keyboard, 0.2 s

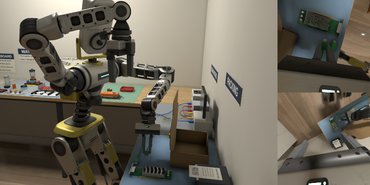R -57 168 819, 0 100 0, 44 0 90, 110. L 41 543 976, -5 90 -44, -99 0 12, 16. Base. Camera 596, 0 27 96, 100 -1 0

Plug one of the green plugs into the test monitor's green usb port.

L> r46 w20 q6 x16
